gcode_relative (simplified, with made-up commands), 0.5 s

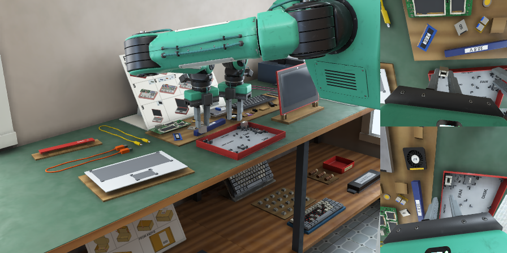R 534 -3 58, -1 1 -100, -95 -31 0, 29. L 552 140 65, 0 0 -100, -21 -98 0, 23. Base. Camera -519 1151 582, 70 -63 -34, -67 -74 -3

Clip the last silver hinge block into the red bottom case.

T1 G91 G1 X60.7 Y47.5 Z-5.6 A-0.5 B0.1 C-8.7 S28.7
T2 G91 G1 X-28.6 Y27.0 Z-5.1 A0.3 B-0.2 C12.6 S13.5
